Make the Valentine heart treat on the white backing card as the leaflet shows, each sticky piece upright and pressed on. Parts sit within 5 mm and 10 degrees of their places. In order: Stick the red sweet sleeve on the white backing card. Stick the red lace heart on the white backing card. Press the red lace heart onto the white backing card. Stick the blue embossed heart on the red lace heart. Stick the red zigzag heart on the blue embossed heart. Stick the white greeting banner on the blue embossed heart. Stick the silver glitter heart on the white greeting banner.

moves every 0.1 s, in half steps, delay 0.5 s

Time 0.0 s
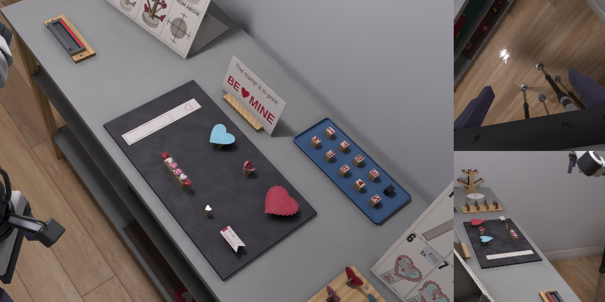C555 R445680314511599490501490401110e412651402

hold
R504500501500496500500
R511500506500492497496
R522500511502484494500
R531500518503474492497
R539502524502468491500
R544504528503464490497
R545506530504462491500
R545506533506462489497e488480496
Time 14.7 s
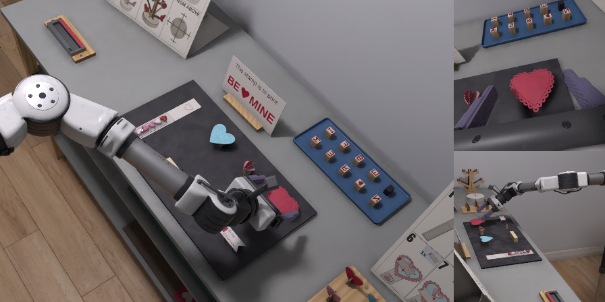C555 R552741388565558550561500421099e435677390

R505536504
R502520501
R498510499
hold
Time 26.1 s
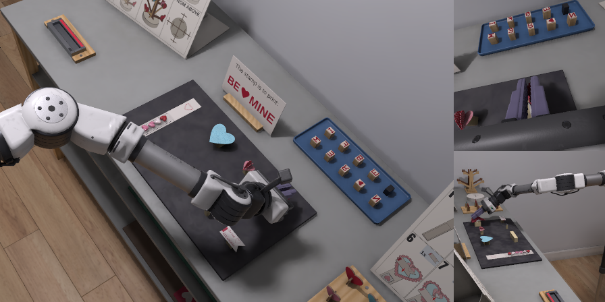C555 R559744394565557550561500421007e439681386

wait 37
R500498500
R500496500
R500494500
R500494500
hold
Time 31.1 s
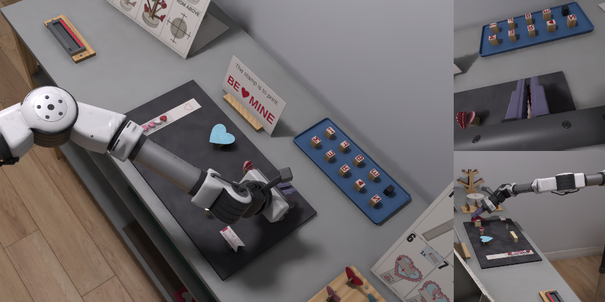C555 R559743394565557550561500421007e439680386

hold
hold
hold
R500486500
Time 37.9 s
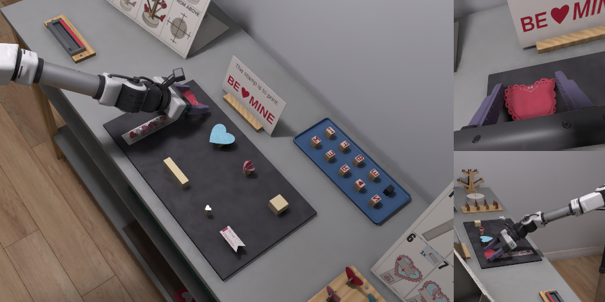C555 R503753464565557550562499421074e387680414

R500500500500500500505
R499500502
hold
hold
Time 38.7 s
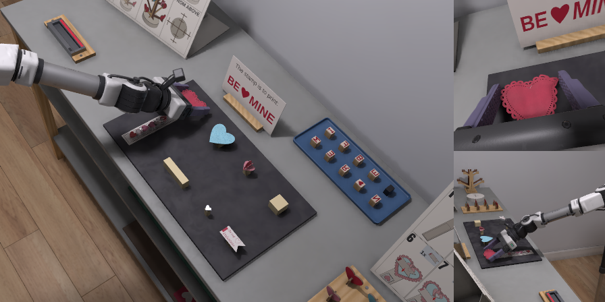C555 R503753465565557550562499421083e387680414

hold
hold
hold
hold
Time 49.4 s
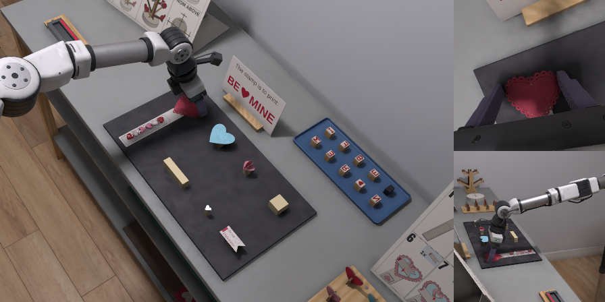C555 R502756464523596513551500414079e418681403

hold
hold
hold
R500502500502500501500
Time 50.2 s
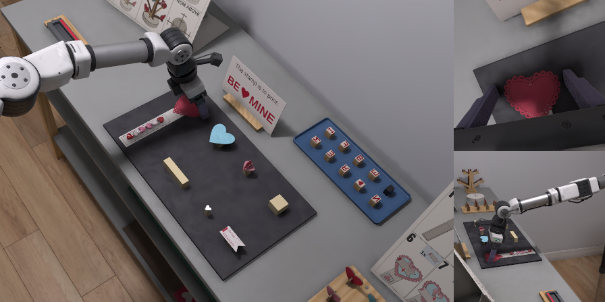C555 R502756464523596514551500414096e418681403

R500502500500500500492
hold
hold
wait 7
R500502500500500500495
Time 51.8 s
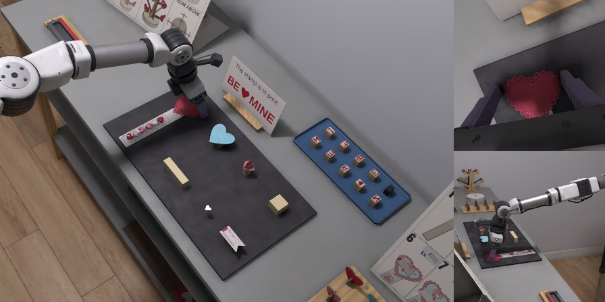C555 R502756464522596515551501414088e418681403

hold
hold
hold
hold
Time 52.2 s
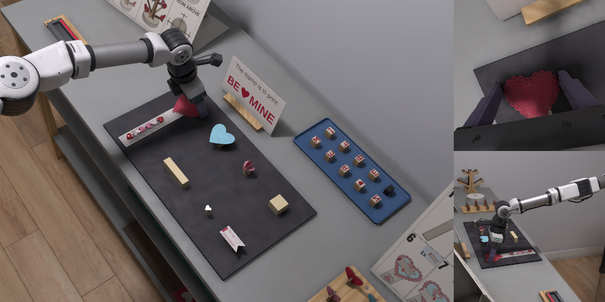C555 R502756464522596514551501414083e418681403

R500500500
R500496500500500500518
hold
R502496501
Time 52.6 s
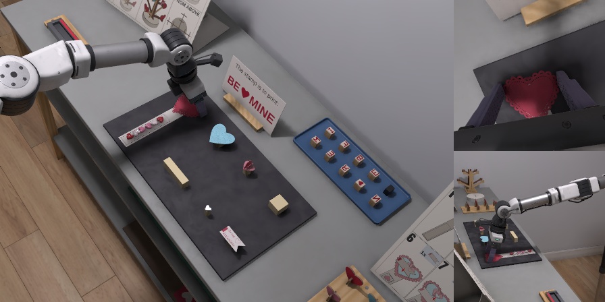C555 R502756464522596514551501414078e418680403

hold
hold
hold
hold
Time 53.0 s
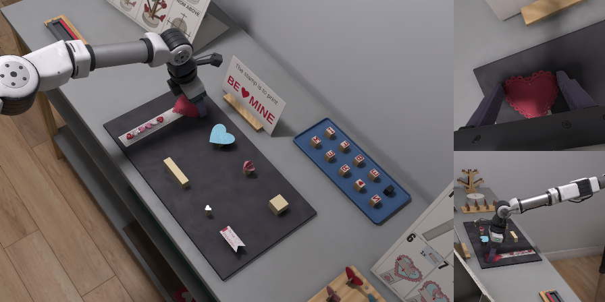C555 R502756464522596514551501414078e418680403

hold
R500486500
R500474500
R499470502
R499476502
R500486500
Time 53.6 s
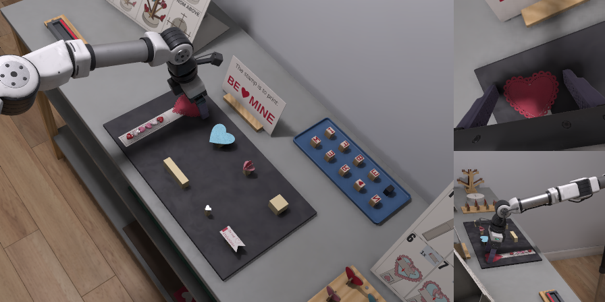C555 R502755464522596514551501414096e418680403

hold
hold
hold
R498500499
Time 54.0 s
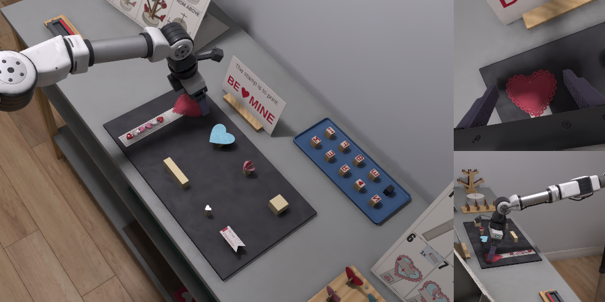C555 R502751464522596515551501414096e417678403

R495500496 B502500500
R492500494 B505500500
R492500491 B507500500
R488502489 B509500500
R483500485 B511500500
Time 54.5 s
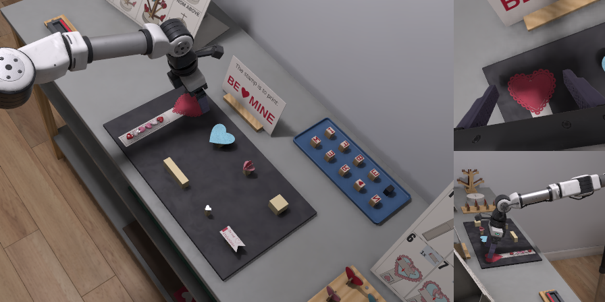C555 R502749464522596514551501414096e417676404

R480498483 B512500500
R480500483 B514500500
R477500481 B515500500
R477500481 B515500500
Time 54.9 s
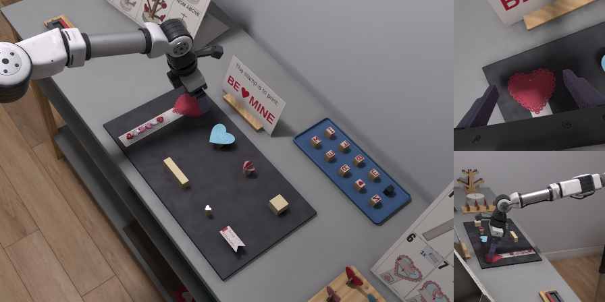C555 R502749464522596515551501414096e415675406

R475502479 B515500500
R477498478 B516500500
R478500479 B516500500
R479502482 B515500500
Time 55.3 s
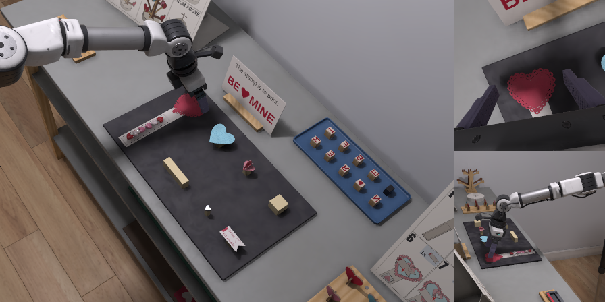C555 R502749464522596515551501414096e412671413

R479500482 B514500500
R480498483 B512500500
R485500487 B510500500
R487500490 B508500500
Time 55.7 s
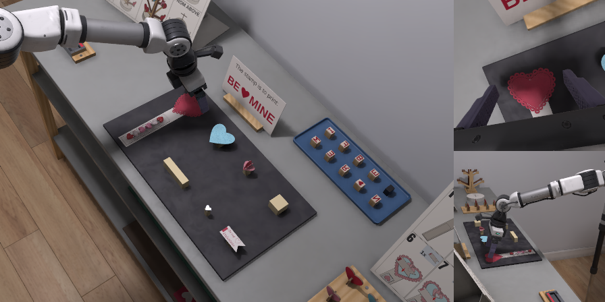C555 R502749464522596515551501414096e410666419

R490500490 B507500500
R492500494 B505500500
hold
hold
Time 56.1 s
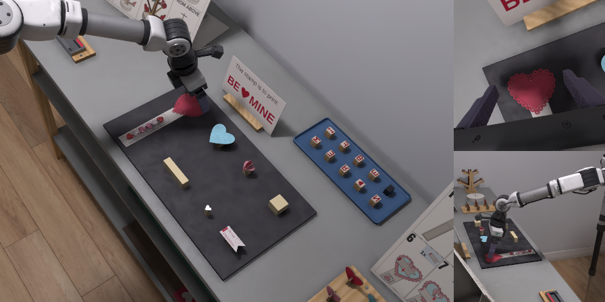C555 R502749464522596515551501414096e410663424

hold
R497502498498500503500
R492504497494500508500
R489506494491500516500
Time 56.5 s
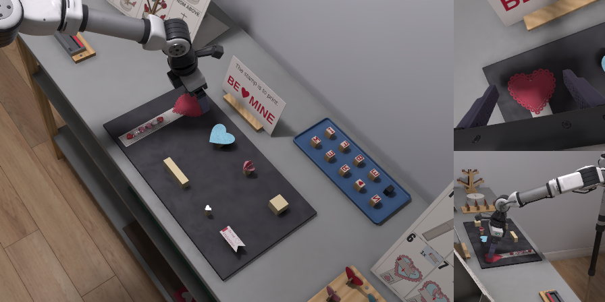C555 R502749464522596514551501414096e410661427

R486508492487500520500
R487514490486500522500
R490516493487500520500
R494516495489500514500
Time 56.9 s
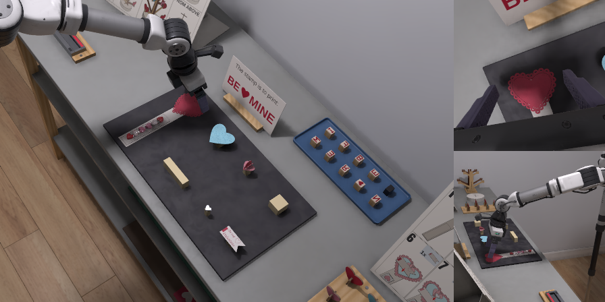C555 R502749464522597514551501414096e410661427

R496512499493500510500
R500506500
hold
R500500500
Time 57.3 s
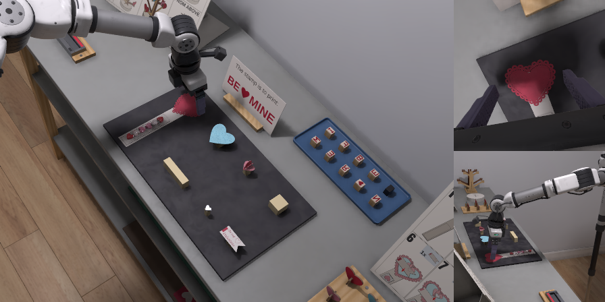C555 R499751463509599506551500414096e415664426

hold
R499502502
R500506503502500501500
R500510503
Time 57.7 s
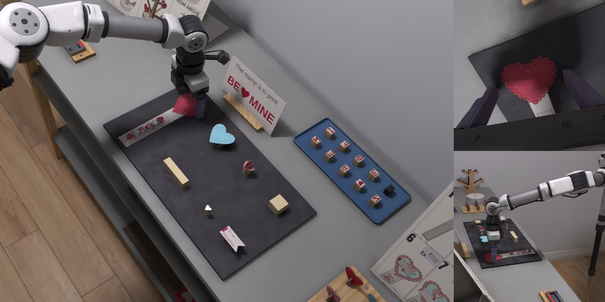C555 R498754462501600500551499414096e420668424

R502510501
R502506501
hold
hold
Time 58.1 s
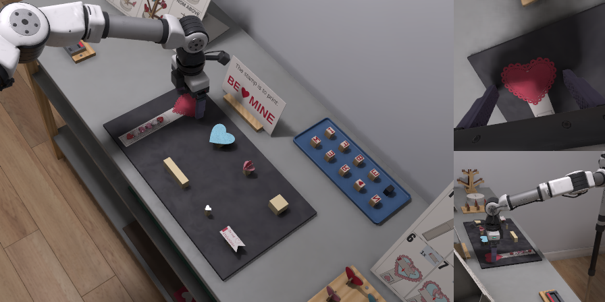C555 R498754462501600500551500414096e420668424

hold
R500502500
hold
R500502500
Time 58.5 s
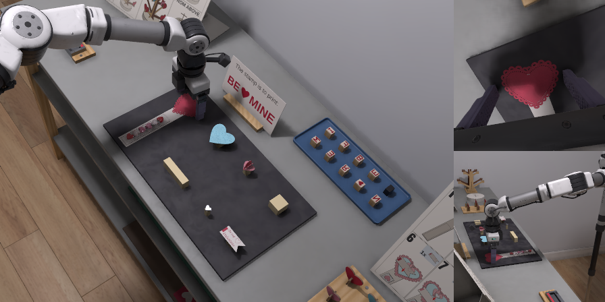C555 R499756462500600501551501414096e421669424

R500502500
R500504500
R500504500
R500504500
hold
R500502500
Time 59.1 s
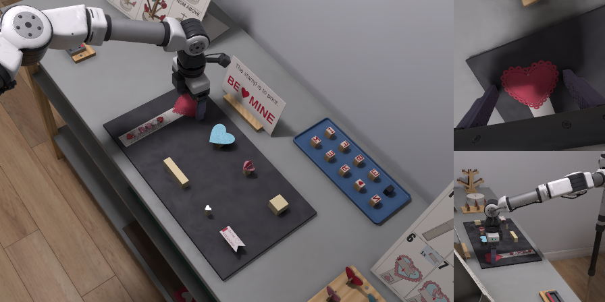C555 R499756462500600501551501414096e421670424

R500504500
hold
R500500500
hold
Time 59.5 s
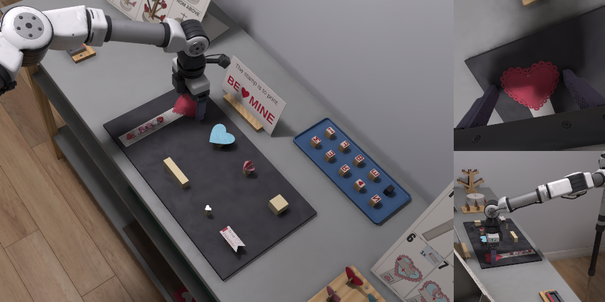C555 R499757462500600501551501414096e421670424

hold
hold
hold
hold
R500502500
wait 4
R500502500502500501500
R501504498
hold
hold
hold
R500504500
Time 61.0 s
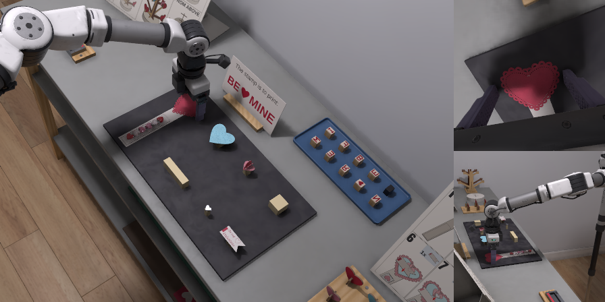C555 R499757462500600501551501414096e422670424

hold
R500502500
hold
hold
hold
R500504500500500500500
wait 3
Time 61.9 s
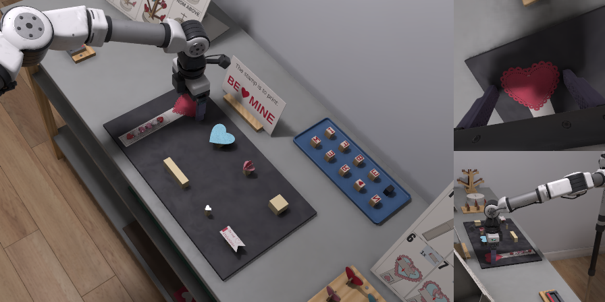C555 R499757463500600501551501414096e422670424

hold
R500502500498500499500
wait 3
R500504500500500500500
hold
R500504500500500500500
hold
hold
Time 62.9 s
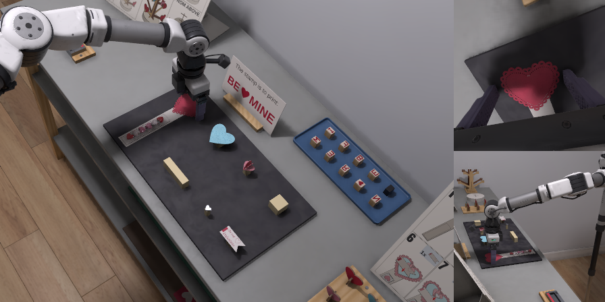C555 R499757462500600501551501414096e421670424

R500504500500500500491
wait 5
R500504500500500500496
hold
hold
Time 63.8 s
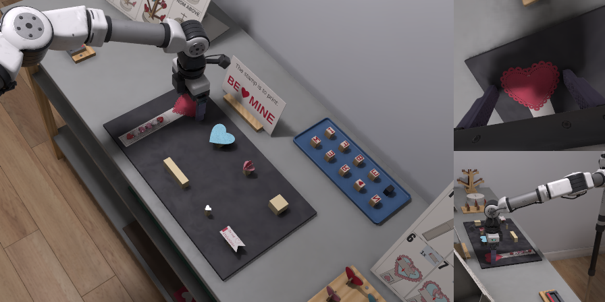C555 R499757462500600501551501414096e422670424

R500504500500500500496
hold
hold
hold
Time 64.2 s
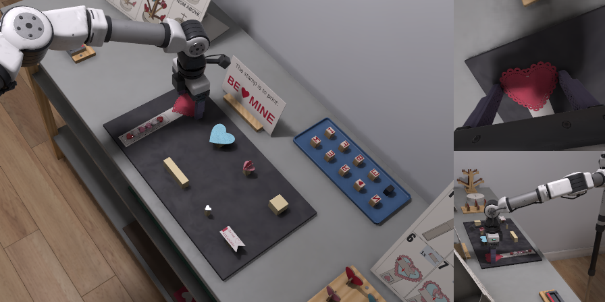C555 R499757462500600501551501414083e422670424

R500500500
R500496500500500500480
R500492500
R498488499500500500477
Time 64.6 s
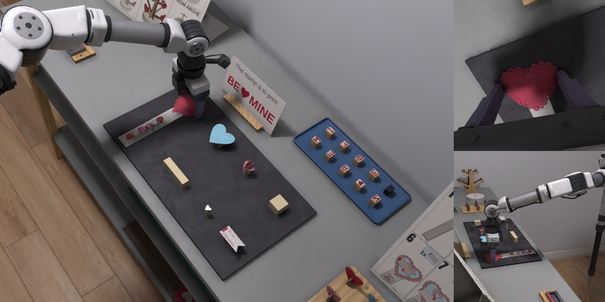C555 R499756463500600501551501414080e421670424

R494490495
R489496492
hold
R497504498
